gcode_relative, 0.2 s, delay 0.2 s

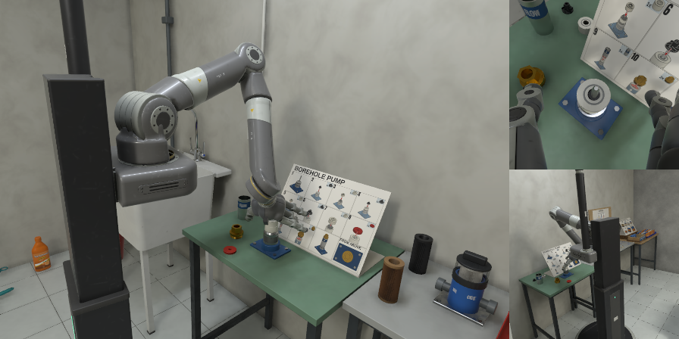R 495 41 124, 50 49 -71, 72 -70 3, 149, tips 0 -87 178, 30 118 163, 0 86 180, -30 120 161. Base. Camera -174 -838 659, 53 79 -30, 84 -55 4

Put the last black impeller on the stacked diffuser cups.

G91 G1 X0.1 Y-0.2 Z6.3 A-0.6 B0.5 C2.0 S148.6
M100 (thumb) 0.0 7.0 -0.3
M100 (middle) 0.0 -8.4 0.4
